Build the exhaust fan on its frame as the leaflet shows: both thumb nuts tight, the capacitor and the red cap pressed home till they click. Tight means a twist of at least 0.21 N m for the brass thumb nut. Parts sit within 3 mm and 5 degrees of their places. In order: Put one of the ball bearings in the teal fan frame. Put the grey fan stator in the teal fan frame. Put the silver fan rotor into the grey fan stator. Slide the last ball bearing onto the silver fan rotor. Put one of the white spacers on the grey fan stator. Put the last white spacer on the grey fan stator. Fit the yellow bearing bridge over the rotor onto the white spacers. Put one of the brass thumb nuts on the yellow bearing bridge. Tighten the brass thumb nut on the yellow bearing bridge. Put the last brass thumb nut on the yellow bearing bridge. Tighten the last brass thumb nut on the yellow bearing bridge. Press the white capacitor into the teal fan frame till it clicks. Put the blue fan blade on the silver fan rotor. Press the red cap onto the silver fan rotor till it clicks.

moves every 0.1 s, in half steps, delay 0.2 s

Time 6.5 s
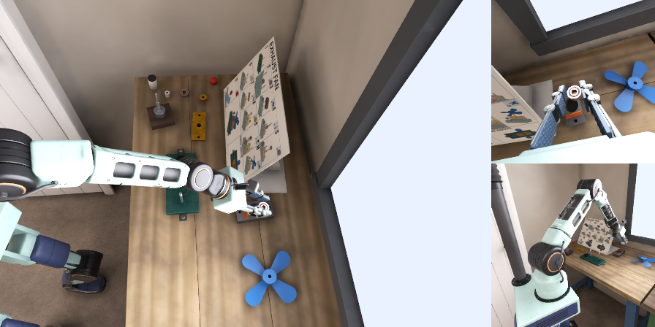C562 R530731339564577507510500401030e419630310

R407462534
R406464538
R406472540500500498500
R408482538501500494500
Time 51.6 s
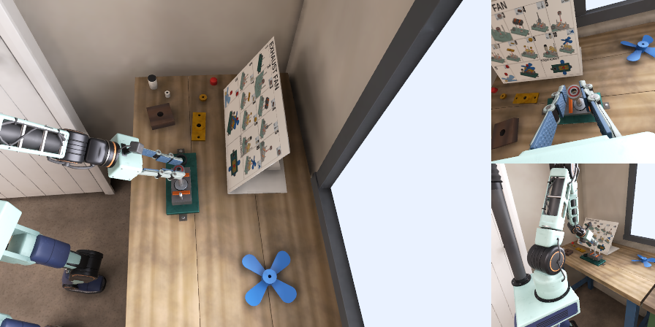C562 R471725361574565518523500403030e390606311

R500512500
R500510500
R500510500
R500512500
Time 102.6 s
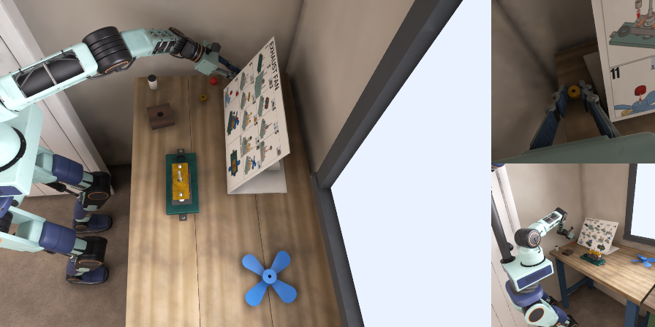C562 R517760479582557503503500400027e430670411

hold
hold
R492488500
R479474498
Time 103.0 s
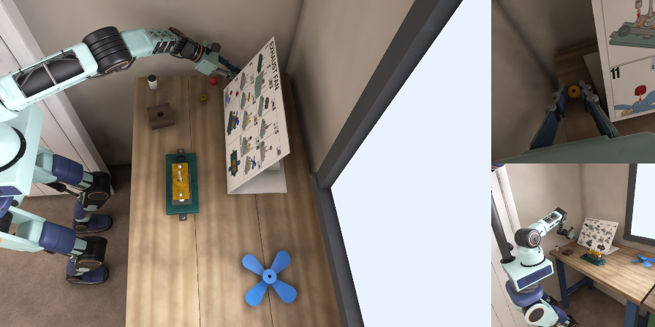C562 R517760479582557503503500400026e430670411

R463456498
R448448495
R433442494
R423440485
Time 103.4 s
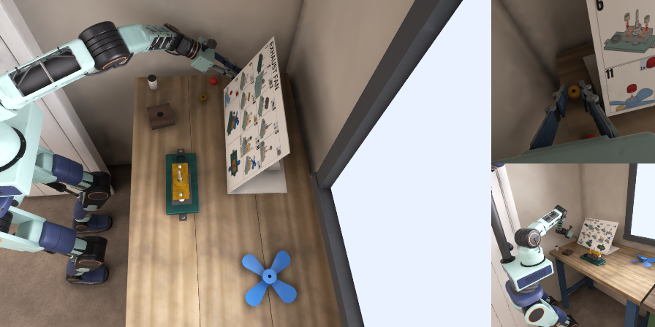C562 R513755478582556503503501400026e430664410

R422442467
R432452447498504502500
R447464423498508502500e489440455
R462476406498512500500
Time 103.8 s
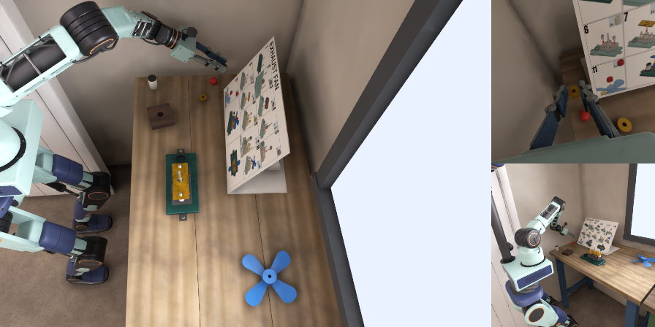C562 R497742475583556503504501400026e426648406

R470484396500514500500
R474486395500514500500
R476488395498516500500
R478490394498518500500
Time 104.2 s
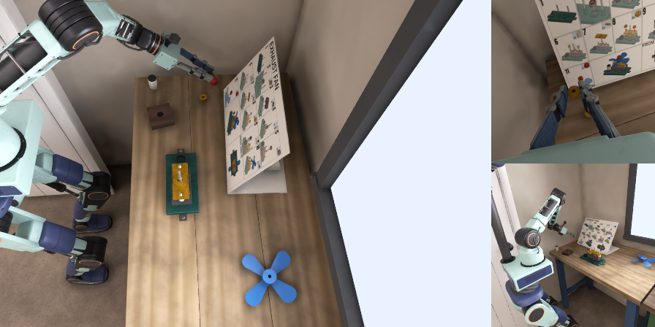C562 R487736456582557498497501400026e423635395

R480492394498518500500
R480492396498518500500
R482492393500520500500
R484494395500520500500e485474458
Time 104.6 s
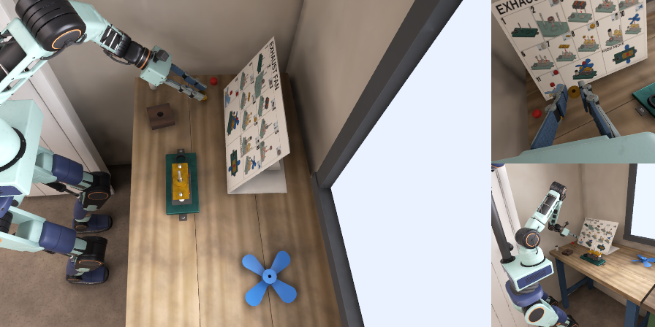C562 R481734434582557489486501401026e419626386

R486496395498520502500e487478458
R486496395498522502500e484478463
R486496393500524500500e482480465
R488496396500522498500
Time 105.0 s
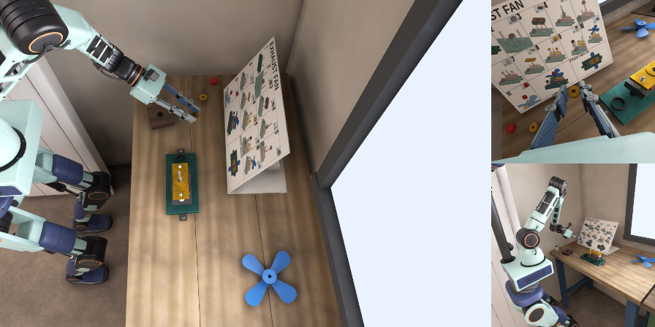C562 R477732408578557476470500404026e414619375

R489496398500522500500
R489496410500520500500
R490496424498518500500
R492498440498514500500
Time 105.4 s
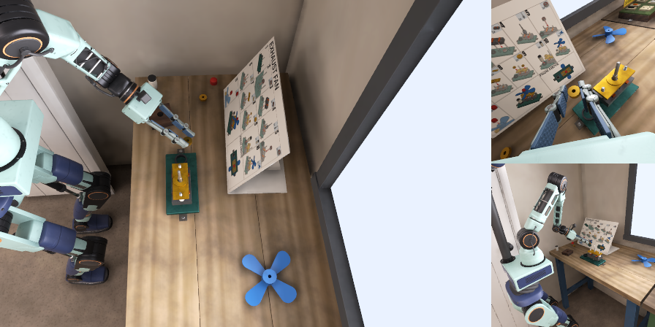C562 R474731388574557465457501410026e411616369

R493498458500510500500
R497498474500506500500
R499500488
hold
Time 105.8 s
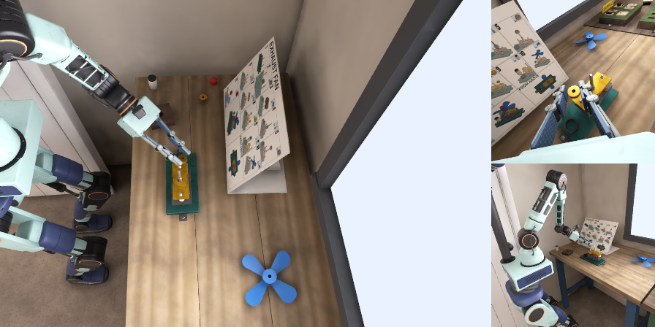C562 R472731374570557457448501415026e408613365

R500500500
hold
hold
R498504502
R496508503
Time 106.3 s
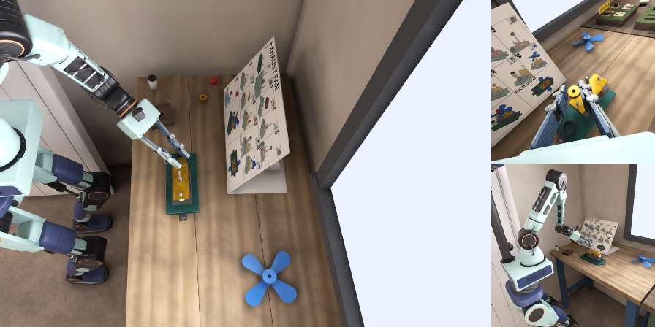C562 R472731372570557456447500415026e408613365

R495510503
R495510503
R495508503
R496508503
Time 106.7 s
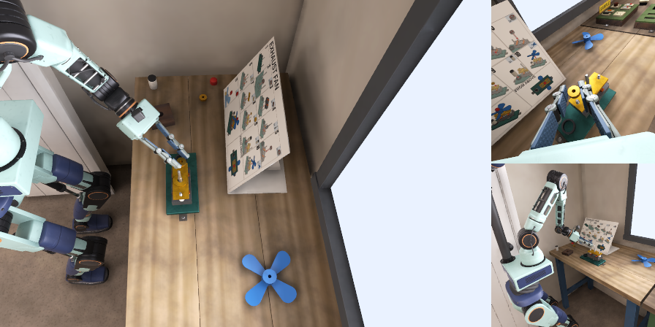C562 R471732373570557456447500415026e409614365

R496510503500500502500
R496510503
R495510503
R495508503
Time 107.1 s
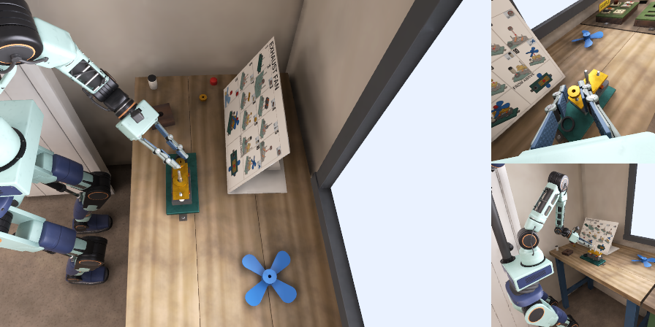C562 R470734374569557456447500415026e411616366

R498508500
R500508500
R500508500
R500508500
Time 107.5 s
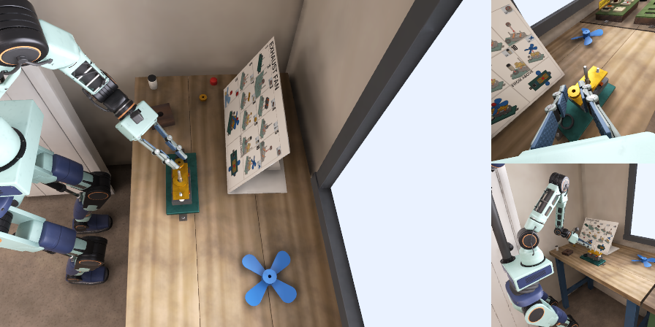C562 R469736374569558456447500415026e413617366

R500506500
R500506500
hold
hold
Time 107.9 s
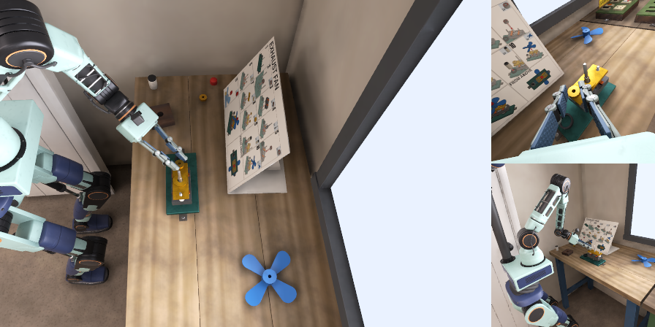C562 R469738374569558457447500415026e414619367

R500502500500500500510
R500502500500500500507
hold
hold
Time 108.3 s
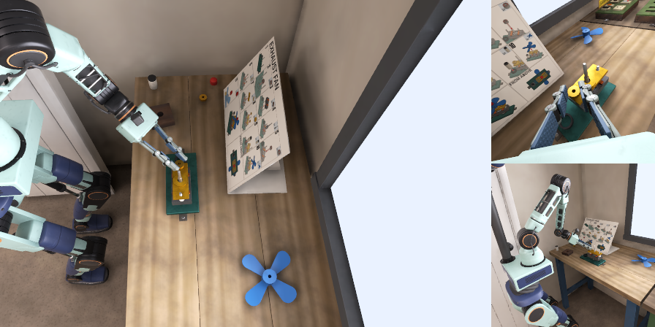C562 R469738374569557456447500415028e415619367

R500500500503500504500
R502500500506500507500e488490482
R502498498507500513500
R503496495510500520500
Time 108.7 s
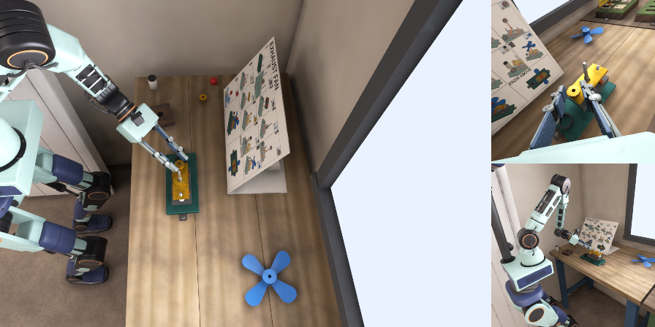C562 R469738374569558457447500415033e414619366

R505494497516500525500
R505496497518500529500
R505498497519500531500
R505498497519500531500
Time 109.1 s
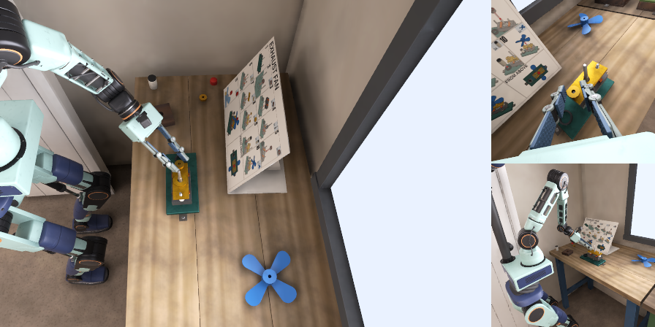C562 R470738373560571462446500416033e407613361

R505498497519500531500
R505500497519500531500e498508449
R505502497519500533500
R504502497521500532500
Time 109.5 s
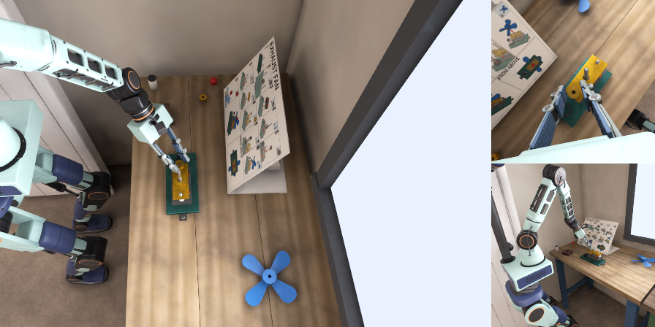C562 R471737372538589475446500416033e400610351

R500502500519498531500
R496504503518498529500
R496506503516500527500
R498504500513500522500
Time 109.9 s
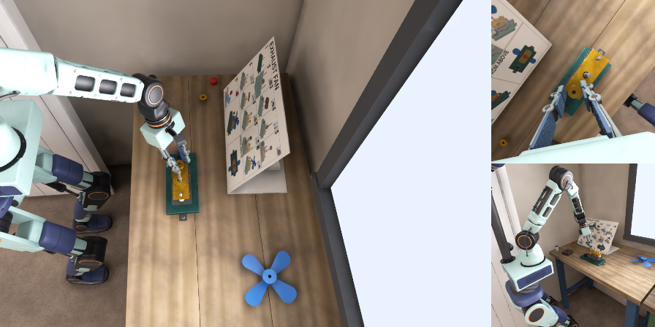C562 R472737372519597488446500416033e403615341

R498502502509500514500
R498502500506500509500
R498500500503500505500
R500500500
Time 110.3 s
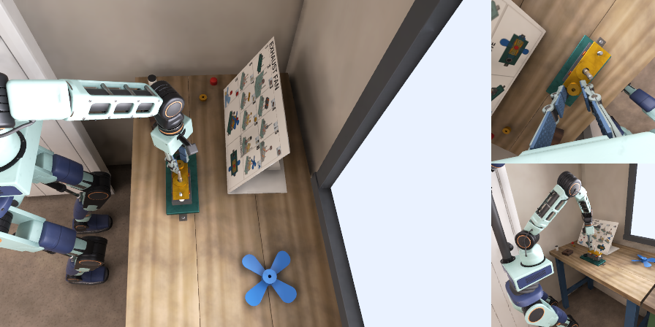C562 R472738373503600498446500416033e408622333

hold
hold
hold
R500500500500500500490
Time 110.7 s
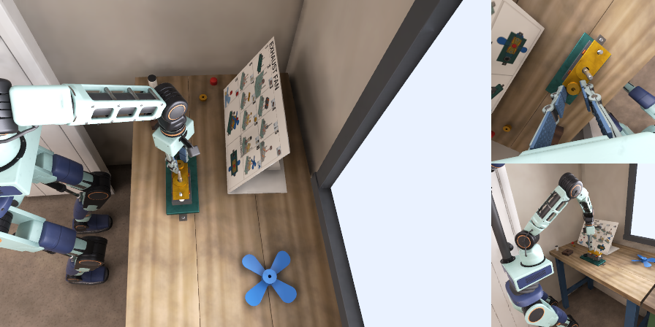C562 R471738373500600500446500416033e408623332

hold
hold
hold
R500500500500512500500
R500500500500534500500
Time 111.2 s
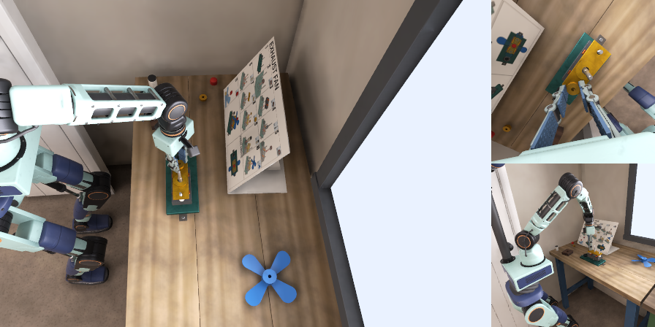C562 R471738373500600500446500416027e408623332

R500500500500562500500
R500502500500584500500
R500502498500598500500
R500502498500600500500
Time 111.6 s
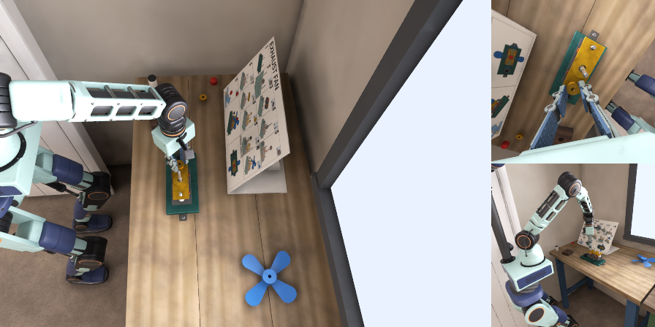C562 R471738373500600500427500432027e408621334

R500502498498602500500
R500502500498604500500e498486531
R500502500500602500500
R500500500500602500500
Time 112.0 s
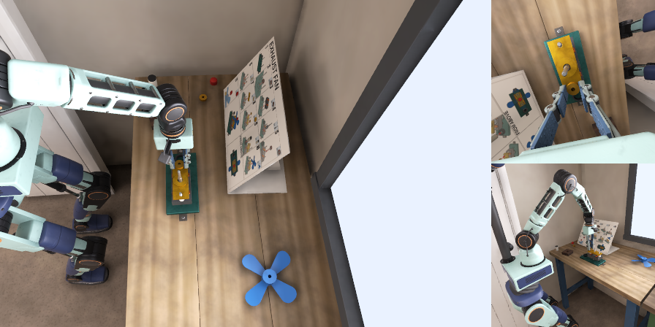C562 R471738373500600500400500501027e407617342

R500500500500592500500
R500500500500574500500
R500500500500546500500
R500500500498520500500
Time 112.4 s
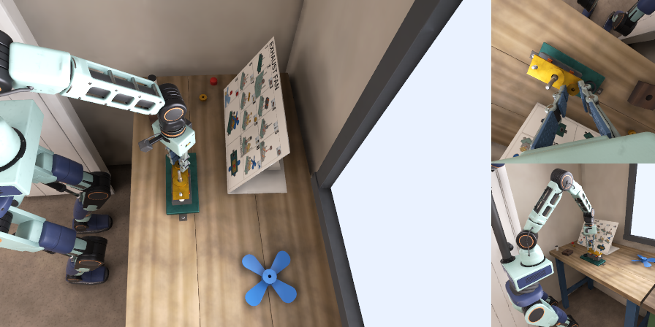C562 R471738373500600500428500569025e406614349

hold
hold
R500500498500498500508
hold
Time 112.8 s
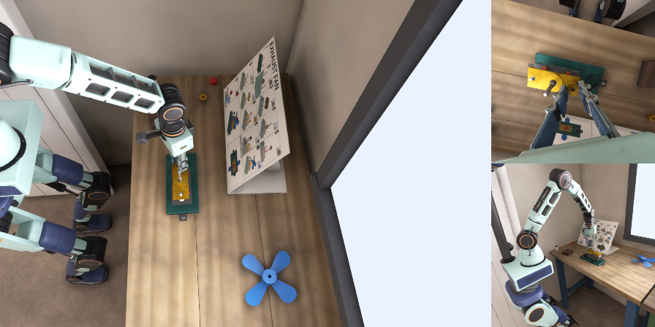C562 R472738373500600499444501583025e406614351

hold
hold
R500500502500496500500
R500500502500476500500
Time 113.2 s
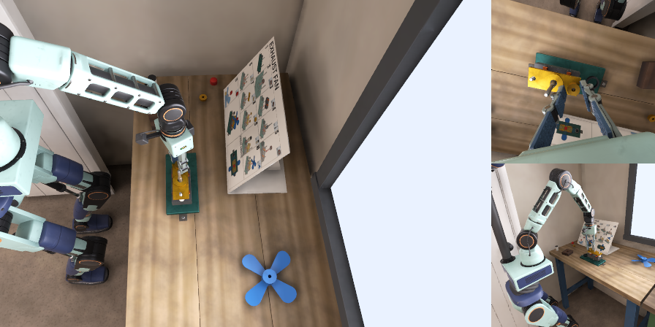C562 R471738372500600499444500583033e406614351

R500500500500452500500
R500500498500424500500
R500500500500404500500
R500500500500396502500
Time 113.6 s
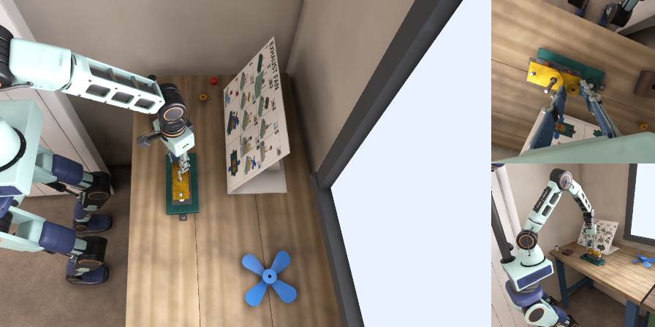C562 R471738373500600499429501571033e406614349

R500500500500396502500
R500500500502396500500e503520458
R500500500500396500500
R500500500500396500500
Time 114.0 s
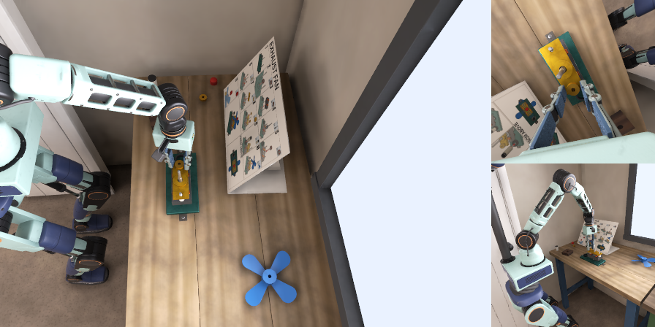C562 R471738373500600500400500502033e407617342

R500500502500394500500
R500502500500394500500
R500502500500396500500e507530458
R500500500500396500500
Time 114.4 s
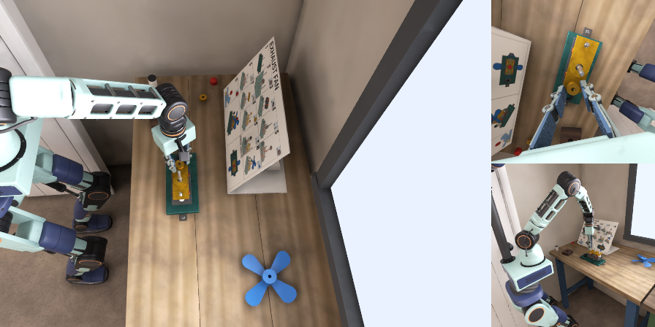C562 R471738373500600499437500423033e408623332

R500500498500394500500
R500500500500396500500
R500502500500396502500
R500502500500396502500
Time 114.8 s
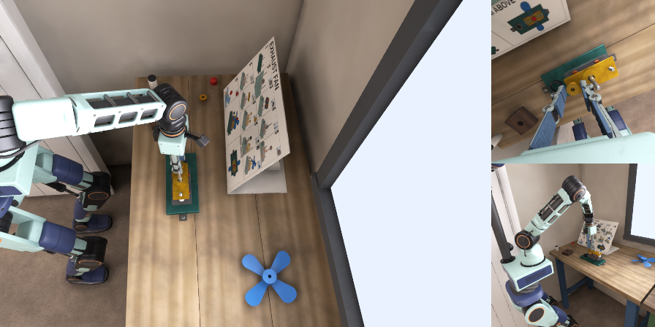C562 R471739372500600499511499401033e410629324

R500500500500396500500
R500500500500394500500e506536470
R500500500500396500500
R500500500500394500500
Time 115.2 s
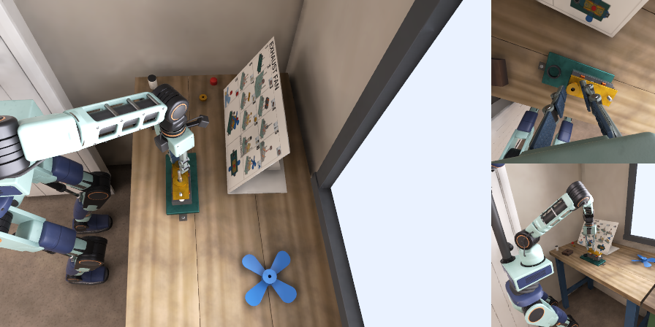C562 R471739373500600499573500431033e411635319

R500500500500396500500
R500502502500398502500e506536478
R500502500500398500500
R500500500500396500500
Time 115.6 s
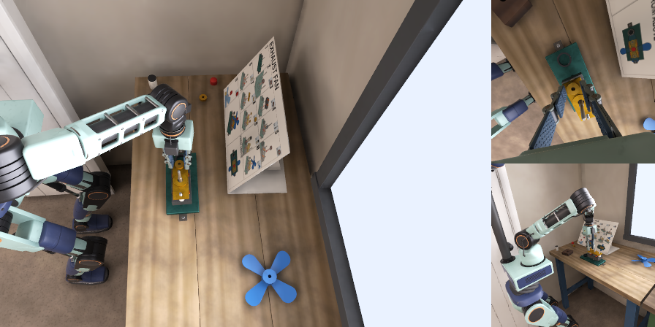C562 R471739373500600500600500505033e412642314

R500498500500396500500
R500500500500394500500e507534486
R498502500500396500500
R500502500500394500500
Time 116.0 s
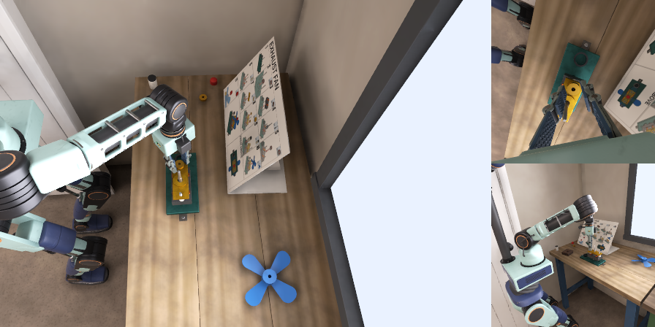C562 R471739373500600500566500575033e413649310

R500500500498396500500e507530492
R500500500498398500500
R500500500500398500500
R500500500500414500500
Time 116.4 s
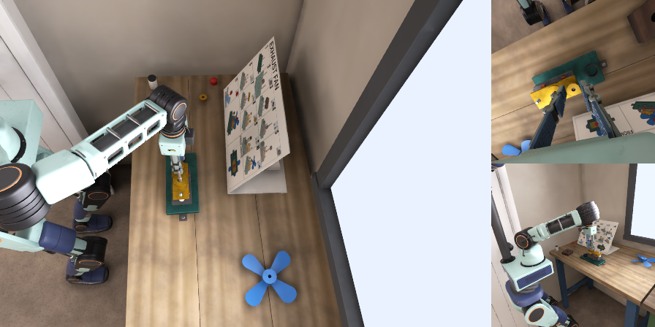C562 R471739373500600500493500600033e414656308

R500500500500434500500
R500500500500464500500
hold
hold
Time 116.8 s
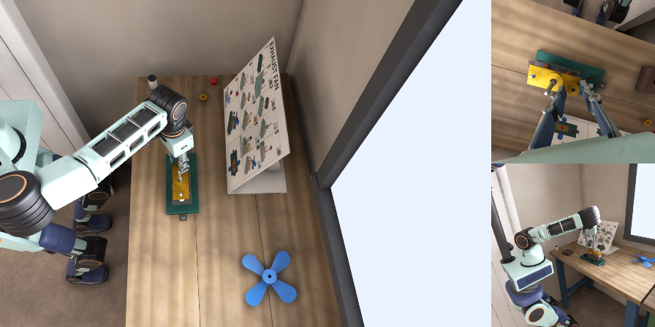C562 R471739373500600500434500575033e414660306

hold
R500500500500500500490
hold
hold
hold
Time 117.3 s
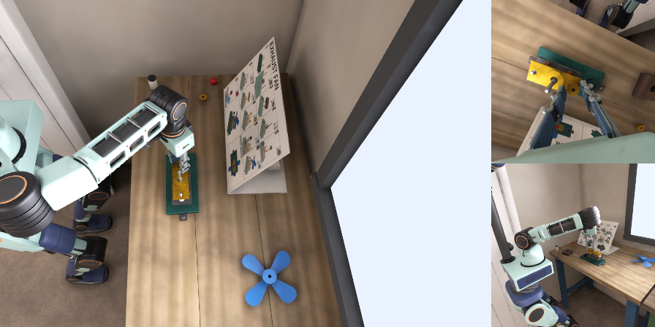C562 R471739373500600500431500572033e414660306

R500500500500514500500e502502502
R500500500500536500500
R500500500500562500500
R500500500500586500500e499484506
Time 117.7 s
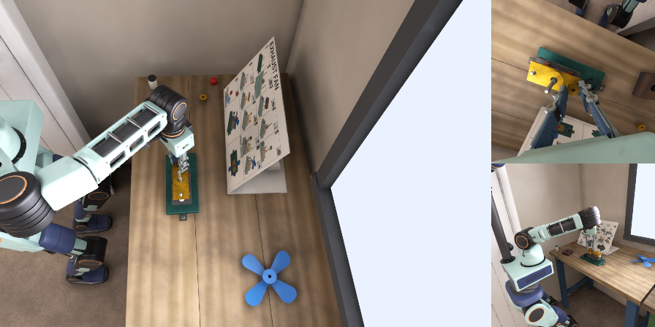C562 R471739373500600500434500575026e414660306

R500500500500600500500
R500500500500606500500
R502500500500606500500
R502500500500604500500e498476511
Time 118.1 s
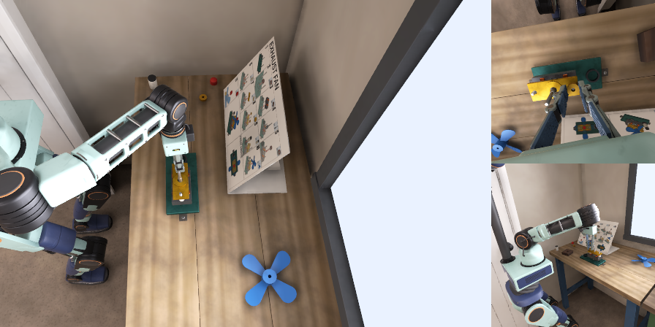C562 R471739373500600500488500599025e414656307

R502500500500606500500
R500500498500606500500
R500500498500606500500
R500500498500608500500e495472515
